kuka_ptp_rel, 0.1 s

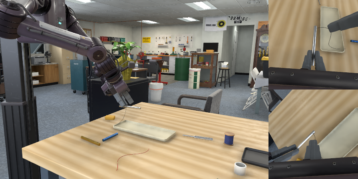R joints 16 67 -42 108 -35 -15 -94, 489 -241 112, 48 37 -80, 30 -92 -25, 0. L joints 40 11 -86 86 -11 -51 -109, 458 -165 77, 53 -40 -75, -57 -82 3, 9. Torso joints 898. Camera 486 -1172 334, 2 98 -18, 100 -2 1

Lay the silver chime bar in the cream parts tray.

R: PTP_REL {A1 0.07, A2 -0.17, A3 -0.04, A4 -0.11, A5 -0.04, A6 -0.08, A7 -0.06}
R: GRIP(3.0)
L: GRIP(0.1)
